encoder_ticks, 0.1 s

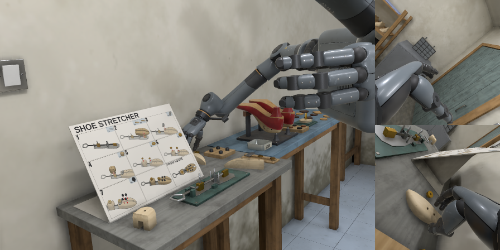R joints 10 92 -50 81 -17 29 65, 510 -514 49, 25 -17 -95, 67 74 5, 46, tips 17 16 124, 26 78 125, 6 78 124, -13 40 67. L joints 132 20 108 144 -45 -112 -35, 375 424 429, 88 -48 -5, -48 -88 1, 96, tips 17 13 122, 29 -106 123, 6 -107 125, -18 -107 121. Torso joints 690. Base. Camera 532 894 465, -1 -98 -22, -100 3 -6
2161,3097,1475,2970,1851,2374,2788,46,17,16,124,26,78,125,6,78,124,-13,40,67,3545,2273,3272,3683,1531,777,1647,96,17,13,122,29,-106,123,6,-107,125,-18,-107,121,690,0,0,2048

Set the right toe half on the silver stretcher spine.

2157,3070,1472,2952,1850,2368,2769,46,17,15,124,26,78,125,6,78,124,-13,40,67,3544,2275,3272,3683,1532,776,1647,96,17,13,122,29,-106,124,6,-107,125,-18,-107,121,690,0,0,2048
